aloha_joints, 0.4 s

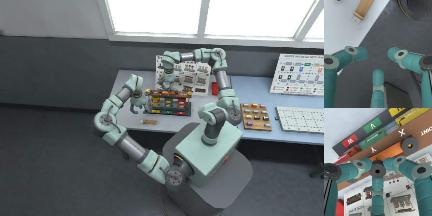R joints 113 41 -104 97 -102 107 -138, 493 -211 220, -6 7 -100, 92 -37 -8, 19, tips 0 -18 146, 15 8 146, -15 8 146. L joints 121 18 -107 96 -92 98 -123, 472 51 250, 0 0 -100, -96 -27 0, 33, tips 0 25 147, 21 -12 147, -21 -12 146. Torso joints 317. Base. Camera -120 389 1175, 45 -39 -81, -69 -72 -3
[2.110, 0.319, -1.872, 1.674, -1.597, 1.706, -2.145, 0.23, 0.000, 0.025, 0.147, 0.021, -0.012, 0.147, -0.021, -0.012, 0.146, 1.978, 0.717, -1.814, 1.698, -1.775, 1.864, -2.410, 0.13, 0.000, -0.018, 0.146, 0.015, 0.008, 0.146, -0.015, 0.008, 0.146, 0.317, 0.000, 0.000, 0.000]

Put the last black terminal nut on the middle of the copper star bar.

[2.110, 0.319, -1.872, 1.674, -1.597, 1.706, -2.145, 0.23, 0.000, 0.025, 0.146, 0.020, -0.013, 0.147, -0.022, -0.012, 0.146, 1.972, 0.717, -1.812, 1.707, -1.777, 1.857, -2.398, 0.03, 0.000, -0.008, 0.141, 0.002, 0.000, 0.139, -0.002, 0.001, 0.139, 0.317, 0.000, 0.000, 0.000]
